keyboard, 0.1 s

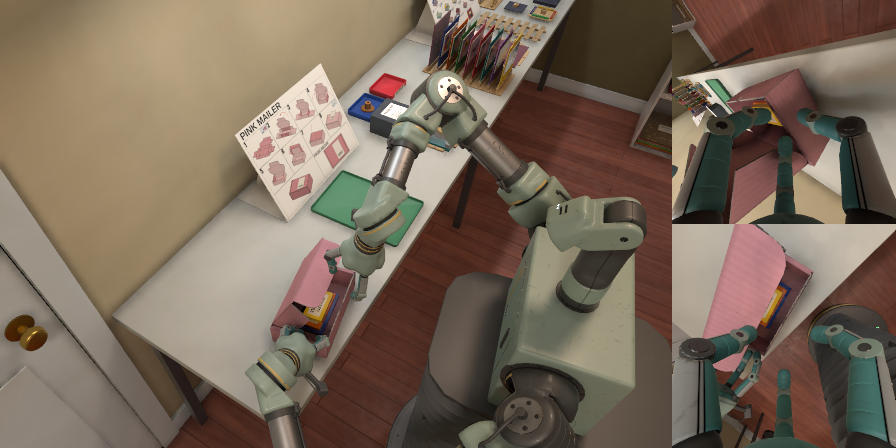R 33 906 641, -19 97 14, 92 22 -33, 68, tips 0 -43 146, 36 21 146, -36 21 147. L -65 1029 548, 23 71 67, -23 71 -67, 35, tips 0 26 147, 22 -12 147, -23 -11 147. Base. Camera 1105, 0 75 66, 100 0 0

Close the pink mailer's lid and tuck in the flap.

R> a12 r7 w4 k2 l3
